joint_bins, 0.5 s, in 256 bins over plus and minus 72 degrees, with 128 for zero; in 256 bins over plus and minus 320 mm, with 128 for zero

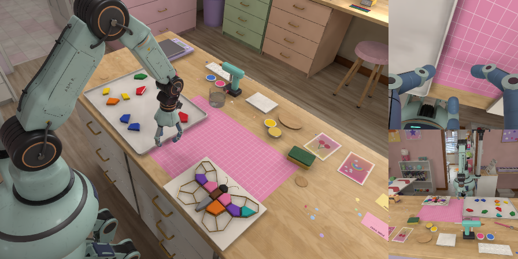R joints 0 31 114 -3 36 103, 389 -6 63, -16 -3 -99, -17 -98 6, 58, tips 0 -37 146, 32 18 147, -32 19 146. Torso joints 270. Base. Camera -37 -645 891, 47 52 -71, 75 -66 2

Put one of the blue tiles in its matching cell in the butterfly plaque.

96 127 135 122 115 150 104 128 128 128 128 128 128 128 128 128 128 128 128 128
